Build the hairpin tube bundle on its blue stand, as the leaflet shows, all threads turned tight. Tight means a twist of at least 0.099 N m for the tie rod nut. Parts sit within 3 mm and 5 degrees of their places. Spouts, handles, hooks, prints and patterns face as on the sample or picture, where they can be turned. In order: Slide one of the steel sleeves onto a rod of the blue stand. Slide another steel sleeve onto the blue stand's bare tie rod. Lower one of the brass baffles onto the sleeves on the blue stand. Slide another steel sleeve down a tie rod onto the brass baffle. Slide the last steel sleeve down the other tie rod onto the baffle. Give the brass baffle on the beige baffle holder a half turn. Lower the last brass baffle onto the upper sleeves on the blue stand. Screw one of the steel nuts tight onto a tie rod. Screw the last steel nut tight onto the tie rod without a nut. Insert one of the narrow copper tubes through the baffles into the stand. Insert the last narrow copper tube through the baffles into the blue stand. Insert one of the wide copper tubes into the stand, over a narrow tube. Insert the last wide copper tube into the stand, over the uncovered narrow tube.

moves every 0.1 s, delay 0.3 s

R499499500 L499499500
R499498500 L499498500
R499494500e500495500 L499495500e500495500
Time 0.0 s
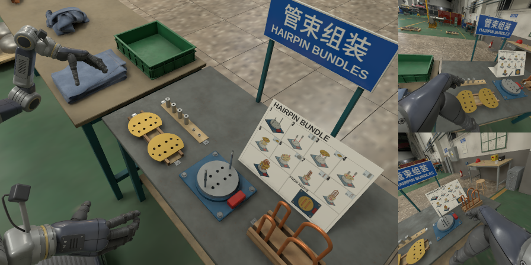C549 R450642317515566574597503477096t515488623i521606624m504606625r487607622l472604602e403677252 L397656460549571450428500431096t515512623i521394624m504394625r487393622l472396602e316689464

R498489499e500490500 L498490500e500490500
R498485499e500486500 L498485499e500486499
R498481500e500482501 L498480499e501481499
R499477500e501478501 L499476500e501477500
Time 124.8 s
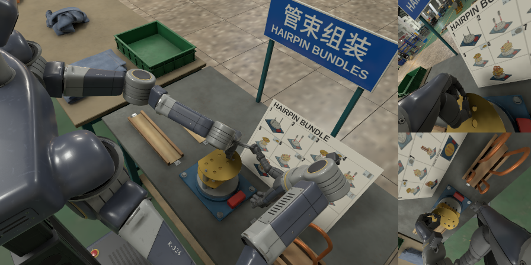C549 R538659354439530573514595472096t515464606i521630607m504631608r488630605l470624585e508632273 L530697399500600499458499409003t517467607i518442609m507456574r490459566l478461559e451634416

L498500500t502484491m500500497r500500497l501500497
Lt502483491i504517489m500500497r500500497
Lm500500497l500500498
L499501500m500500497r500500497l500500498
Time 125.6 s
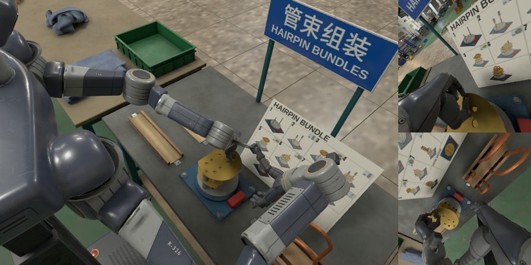C549 R538659354439530573514595472096t515464606i521630607m504631608r488630605l470624585e508632273 L530696399500600499458499409002t518466606i518442608m507456568r490460560l479460554e451634416

L500503501500534500500m500499498r499499498
L500503500500534500500e484502530
L499503500500534500500
L499503500500527500500
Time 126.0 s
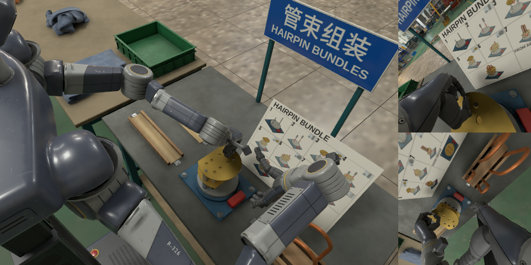C549 R538659354439530573514595472096t515464606i521630607m504631608r488630605l470624585e508632273 L530696399500600500436500424002t519466606i518442608m507456564r490459557l479459552e448634425

L499503500500514500500
hold
hold
hold
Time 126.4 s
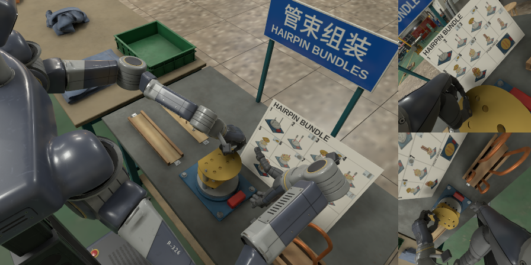C549 R538659354439530573514595472096t515464606i521630607m504631608r488630605l470624585e508632273 L530696400500600500408500460002t520466606i518442608m507455563r490458556l478459551e442635436

L498502499t499491496i502510495
L498501499t500499500i500501500
L498500499t500502500i500499500
Lt500504501i499497500
L498499499t500505501i499496500
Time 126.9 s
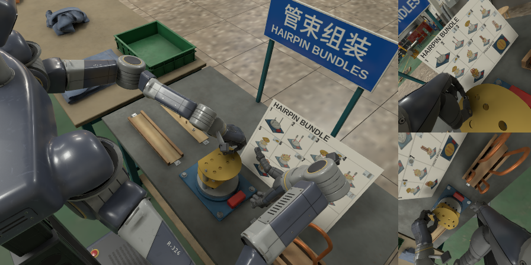C549 R538659354439530573514595472096t515464606i521630607m504631608r488630605l470624585e508632273 L530696400500600500407500464003t520466606i518442608m507455563r490458556l478459551e441635436

L498497500i499493499m500501503r500501502l500501502
L499494501t499501499m500501506r501503503l501502503
L499492501t498500499i500497499m500500506r500501506l500501505
L498494501m500500506r500500504
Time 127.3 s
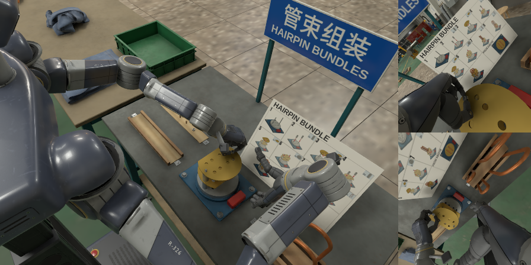C549 R538659354439530573514595472096t515464606i521630607m504631608r488630605l470624585e508632273 L530697399500600500407500464008t520470607i518439609m507455563r490458556l478459551e441635437

Li500501500m500500505r500500503l500500502
L499499500r500500502l501500502
Lr500500502
Lm500500501r500500502
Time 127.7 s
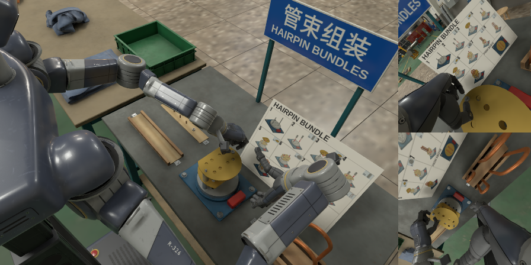C549 R538659354439530573514595472096t515464606i521630607m504631608r488630605l470624585e508632273 L530694400500600500407500464011t518471606i518434607m507456570r490460562l478461556e441634437

Lr500500502l500500502
Lr500500502
L498502500i500501500
L498504500500497500500
L498503500501485500500e508499488
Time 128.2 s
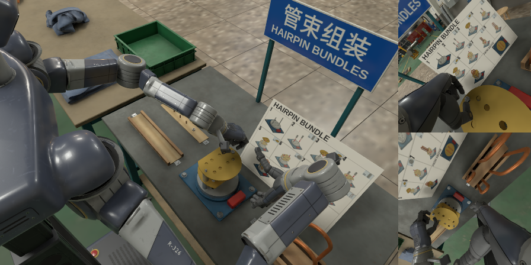C549 R538659354439530573514595472096t515464606i521630607m504631608r488630605l470624585e508632273 L530694400500600500407500464010t518471606i518435608m507456574r490460565l479461559e441634437

L498501500501475499500
L498501499500482499500
L498502499
L498501501500499500500
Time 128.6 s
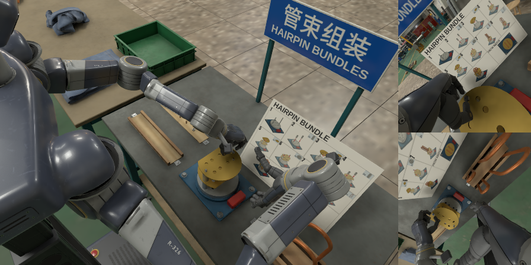C549 R538659354439530573514595472096t515464606i521630607m504631608r488630605l470624585e508632273 L530696400500600500413500450010t518471606i518436608m507456574r490460566l478461559e443635435

hold
hold
hold
Lt500496500i501504500
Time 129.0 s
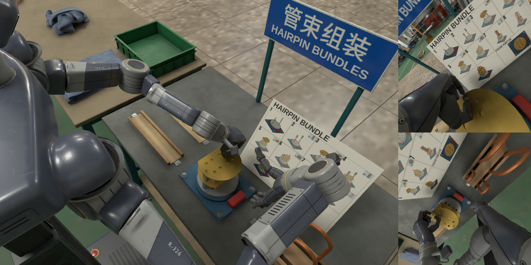C549 R538659354439530573514595472096t515464606i521630607m504631608r488630605l470624585e508632273 L530696399500600500419500441010t518471606i518436608m507456574r490460566l478461559e445635431

L499500500t500495500i501505500
hold
Li500505500
Lt500503500i500505500
Lt500502500i499500500
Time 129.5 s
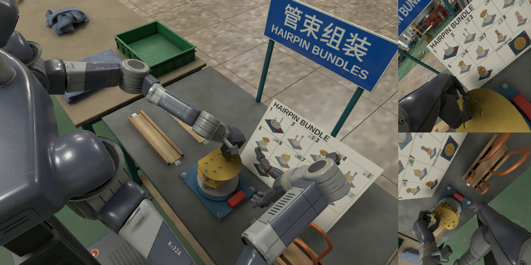C549 R538659354439530573514595472096t515464606i521630607m504631608r488630605l470624585e508632273 L530697399500600500419500441005t518468606i518439608m507456574r490460566l478461559e445635431

Lt500495498i501505497m500500499r500500499l501500499
Lt501487494i502511493m500500497r500500497l501500497
Lt502483491i504515490
Lm500500497r500500497l501500497
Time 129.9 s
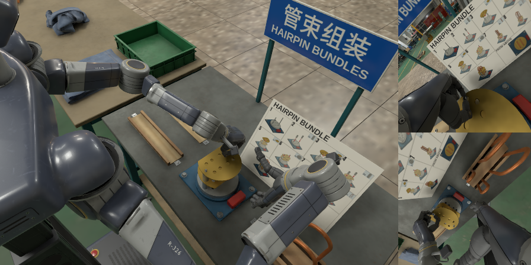C549 R538659354439530573514595472096t515464606i521630607m504631608r488630605l470624585e508632273 L530697400500600500419500441004t518468606i518442608m507456574r490460566l478461559e445635431

Lt502483490i504517489m500500497r500500497
Lm500500497r500500497l500500498
Lm500500497r500500497l500500498
L498501500m500500497r500500497l500500498
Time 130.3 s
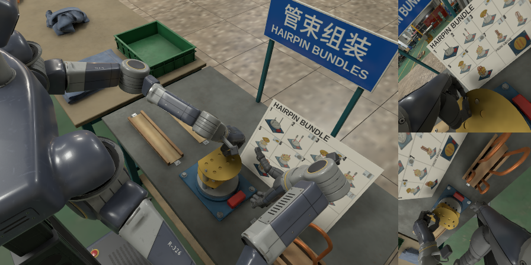C549 R538659354439530573514595472096t515464606i521630607m504631608r488630605l470624585e508632273 L530697400500600500419500441002t518466606i518442608m507456571r490460563l479461556e445635431

L498502500500502500500
L499502500500514500500m500500497r500499498l500499498e495498509
L499503500500527500500
L500503500500533500500
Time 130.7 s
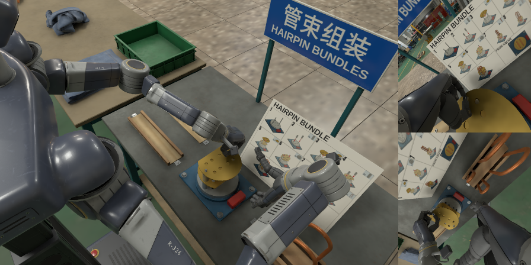C549 R538659354439530573514595472096t515464606i521630607m504631608r488630605l470624585e508632273 L530697400500600500419500441002t518466606i518442608m507456567r490460559l479461554e445635431

L500503499500534500500m500499498r499499499l500499499
L499503498500535500500e490497515
L499503498500533501500
L499502498500520500500t498483490r500498499l500499500
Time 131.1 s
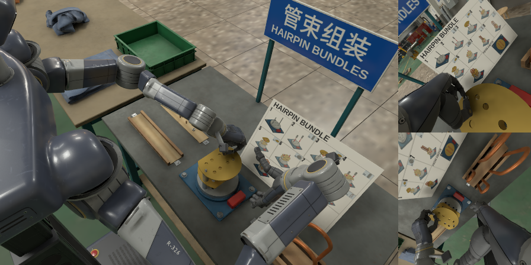C549 R538659354439531573514595472096t515464606i521630607m504631608r488630605l470624585e508632273 L530697400500600500404500470002t521466606i518442608m507456564r490460557l479460552e440635438

hold
L497502497500502500500
hold
hold
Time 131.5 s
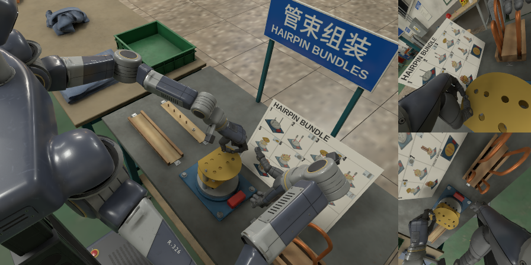C549 R538659354439530573514595472096t515464606i521630607m504631608r488630605l470624585e508632273 L531697400500600500401500512003t521466606i518442608m507455562r490458556l478459551e437633442

Lt499487493i503514491
L498501497t500496498i501505498
L498500497t500501500i500499500
L497499497t501503501i500498500
Lt500504500i499496500
L498498500t500505501i499496500
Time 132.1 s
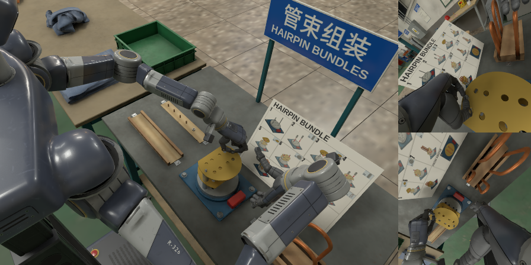C549 R538659354439530573514595472096t515464606i521630607m504631608r488630605l470624585e508632273 L531697400500600500401500513003t519466606i518442608m507455562r490457556l478458551e437634442

L498495501t499502500i499495500m500501505r500502504l501502503
L499492501t499501500m500501506r500501504l500501503
L499494501t499500499m500500506r500502507l500501504
L498497500t499500500m499500506
